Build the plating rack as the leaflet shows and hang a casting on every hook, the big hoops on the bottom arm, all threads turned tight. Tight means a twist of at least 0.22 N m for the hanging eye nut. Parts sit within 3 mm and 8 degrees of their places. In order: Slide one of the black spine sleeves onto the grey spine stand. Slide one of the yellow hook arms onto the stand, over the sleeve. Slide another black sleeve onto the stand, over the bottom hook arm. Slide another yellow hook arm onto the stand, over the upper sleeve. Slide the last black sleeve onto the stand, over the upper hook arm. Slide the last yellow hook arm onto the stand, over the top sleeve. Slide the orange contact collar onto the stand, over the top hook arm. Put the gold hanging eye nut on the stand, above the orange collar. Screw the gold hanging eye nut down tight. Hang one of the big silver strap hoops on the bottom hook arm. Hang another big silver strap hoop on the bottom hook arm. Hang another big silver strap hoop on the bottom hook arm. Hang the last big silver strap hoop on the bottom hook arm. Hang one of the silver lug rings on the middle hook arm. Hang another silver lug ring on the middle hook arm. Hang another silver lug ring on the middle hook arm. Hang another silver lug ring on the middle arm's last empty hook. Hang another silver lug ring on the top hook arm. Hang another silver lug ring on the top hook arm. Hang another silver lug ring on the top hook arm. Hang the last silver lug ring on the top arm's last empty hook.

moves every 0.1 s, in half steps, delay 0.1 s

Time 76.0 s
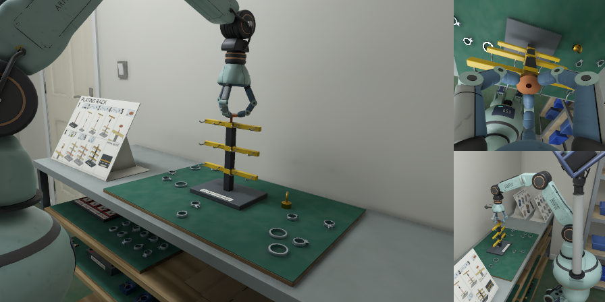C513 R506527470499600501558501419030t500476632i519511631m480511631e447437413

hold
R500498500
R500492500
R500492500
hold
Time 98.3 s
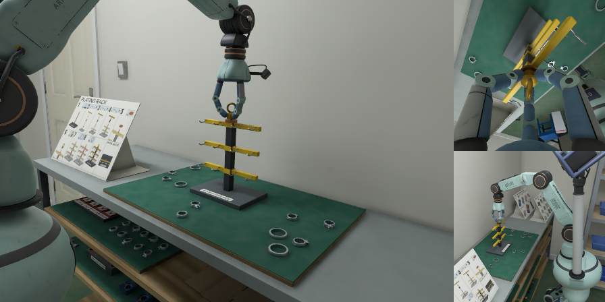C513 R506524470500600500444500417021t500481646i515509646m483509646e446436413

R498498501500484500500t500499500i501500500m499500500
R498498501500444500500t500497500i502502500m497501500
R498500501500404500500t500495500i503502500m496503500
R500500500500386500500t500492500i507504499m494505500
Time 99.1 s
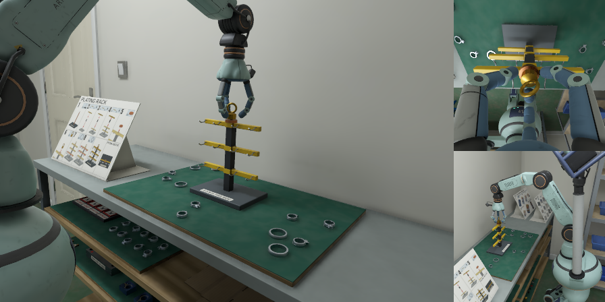C513 R506524470500600499547499412040t500472646i525514646m476514646e446436413

R502500499501382502500
R500500500501382502500
R500500500500382500500
R500500500500384500500
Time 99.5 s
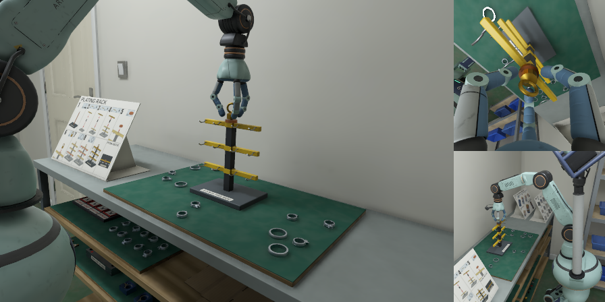C513 R506524470500600500600500493040t500472646i525514646m476514646e445436413

R500500500500384500500
R500500500500382500500
R500500500500384500500
R500500500500384500500
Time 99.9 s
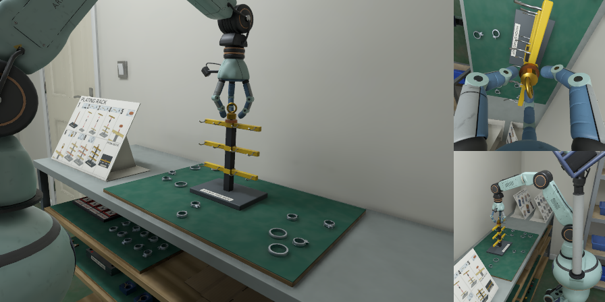C513 R506524470501600500569499573040t500472646i525514646m476514646e445436412

R500500500500384500500
R500500500500384500500
R500500500500384500500
R500500500500384500500
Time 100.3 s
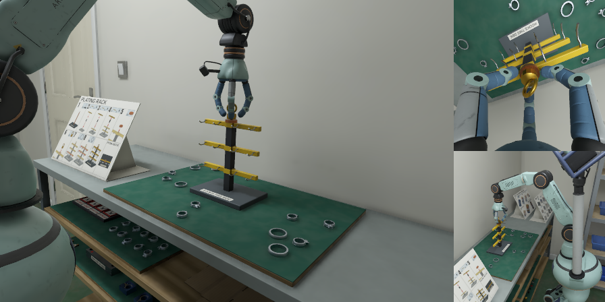C513 R506524470501600501497499600040t500472646i525514646m476514646e445436412

R500500500500382500500
R500500500500384500500
R500500500500384500500
R500500500500382500500
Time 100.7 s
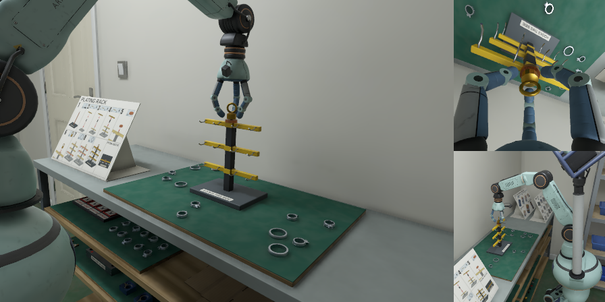C513 R506524470500600501421499561040t500472646i525514646m476514646e446436412

R501500502500382500500
R501500502500382500500
R500500500500390500500
R499500498500432500500
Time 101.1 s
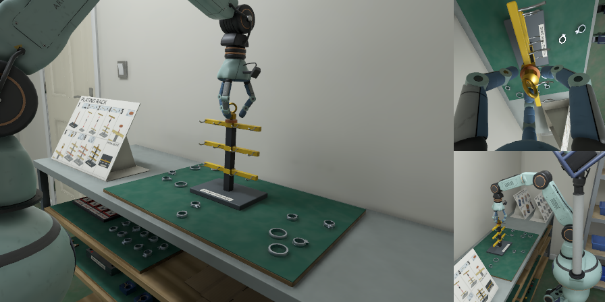C513 R506524470499600500403499476040t500472646i525514646m476514646e446437413

hold
R500500500
hold
Rt500504500i496497500m505497500
Rt500511500i491494500m510494500
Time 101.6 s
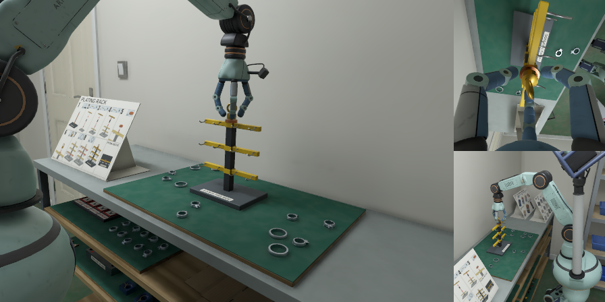C513 R506524470499600500414499449040t500472646i525514646m476514646e446437413

Ri490495500m510494500
Rt500510500i491495500m505498500
Rt500499500i499500500
Rt500507496i490494494m513493493
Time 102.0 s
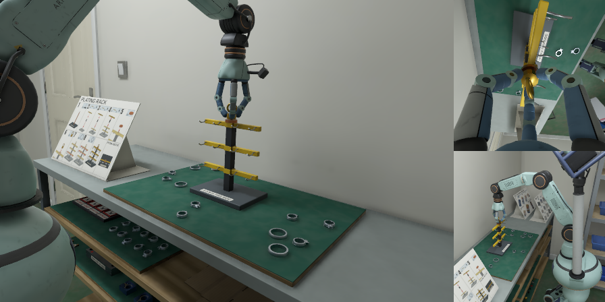C513 R506524470499600500414499449024t500481647i518510648m482510648e446437413

Rt500514492i481489488m522487487
hold
R500498500500508500500
R500498500500548500500i483490490m520488489
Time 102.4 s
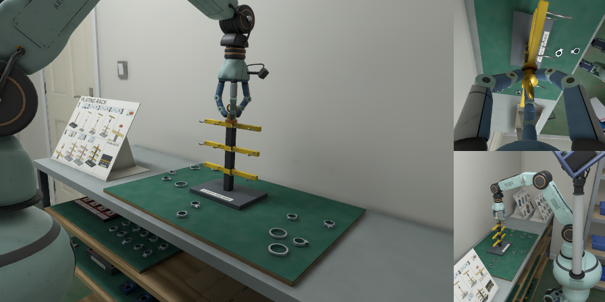C513 R506524470499600500414499450022t500481646i517509646m483510647e446437413

R500498500500594500500
R500498500500616500500t500514493i481491489m520487488
R500498500500618500500t500517492i478490487m522485486
R500498500500618500500t500519491i475489485m524484484
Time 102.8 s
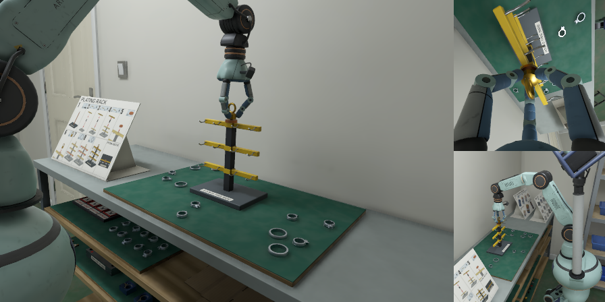C513 R506524470499600501404499528022t500481646i517508646m484510647e446436413

R500498500500616500500t500519490i474488484m525483483
R498498501500616500500
R498498501498618501500
R498498501498620501500
